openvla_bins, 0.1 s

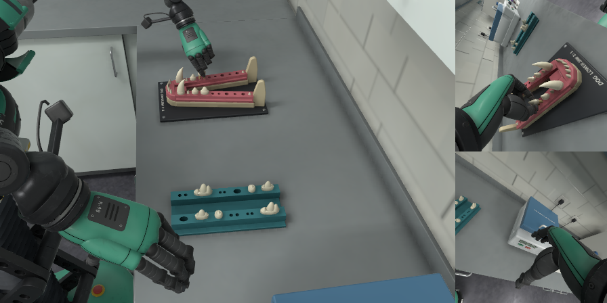R -113 139 530, -3 70 71, 100 5 -1, 96, tips 15 -12 123, 21 106 124, 4 106 125, -13 107 122, -28 104 102. L -78 -243 1253, 31 60 73, -28 -68 68, 1, tips 15 -35 124, 16 -59 126, 7 -43 67, -10 -41 60, -21 -41 54. Camera 800, 3 -70 -71

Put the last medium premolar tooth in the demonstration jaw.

128 128 128 128 128 128 255 128 128 128 128 128 128 128 128 128 128 128 128 128 128 128 128 130 130 128 128 128 0 128 128 128 128 128 128 128 128 128 128 128 128 128 128 128
